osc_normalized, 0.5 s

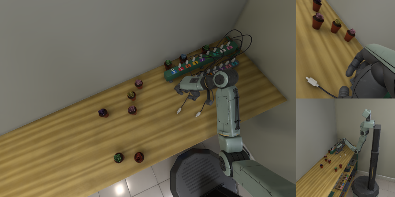R 566 -64 85, -7 7 -100, 85 52 -2, 14, tips 22 33 129, 23 80 130, 8 53 89, -14 48 80. Base. Camera 347 191 840, 38 -8 -92, -45 -88 -11

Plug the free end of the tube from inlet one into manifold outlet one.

[-0.141, 0.048, -0.123, 0.199, 0.076, 0.059, 0.76, 0.000, 0.000, 0.000, 0.000, 0.000, 0.000, 0.000, 0.000, 0.000, 0.000, 0.000, 0.000, 0.000, 0.000, 0.000]
